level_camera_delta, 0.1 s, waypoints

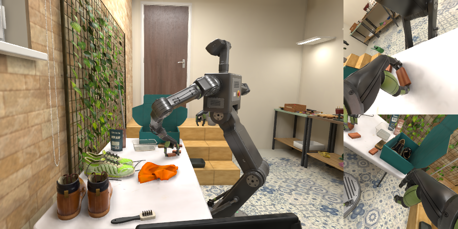R 254 331 1812, 0 100 -9, -100 0 -6, 14, tips 15 26 124, 15 68 125, 6 43 74, -10 40 66, -22 39 60. L 4 451 1367, 0 100 0, -92 0 -38, 62, tips 16 -11 124, 23 -96 127, 6 -81 125, -10 -41 58, -22 -41 52. Base. Camera 467, 0 13 99, 100 -2 0

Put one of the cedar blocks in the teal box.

R500500501500500500501t500500500i500501499m500500500r500500500l501500499 L501476499500499500486t499491499m500509498r499497498l500499498 B500500500
